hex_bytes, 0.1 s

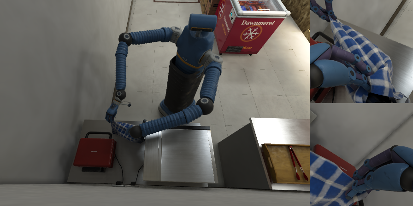R -356 1138 449, -26 85 -46, -39 -52 -75, 2, tips 15 27 145, 22 45 143, 5 43 143, -11 42 138. L -143 1157 353, 29 96 4, 89 -25 -39, 0, tips 11 -38 144, 26 -46 143, 3 -50 146, -11 -44 138. Camera 2267, 0 88 48, 100 0 0

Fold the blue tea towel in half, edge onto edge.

802801800800800800FFF800800800800800800800800800800800800800802800800800800FEF800800800800800800800800800800800800
